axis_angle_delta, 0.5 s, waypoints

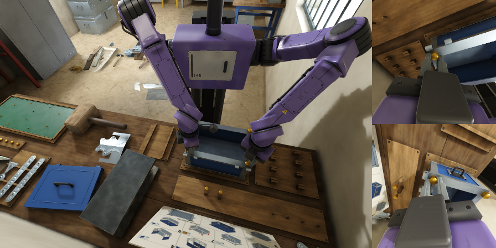R 450 -73 136, 0 0 -100, -94 -33 0, 18. L 487 161 137, 0 0 -100, -64 -77 0, 18. Base. Camera 815 -25 765, -62 -10 -78, -10 99 -4

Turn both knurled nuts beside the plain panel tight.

right position: -0.3 -0.1 0.0; rotation: 0.00 0.00 1.00 22.0; gripper: 3.3
left position: -0.1 -0.3 0.0; rotation: 0.00 0.00 1.00 22.1; gripper: 3.3
base: 0.0 0.0 0.0
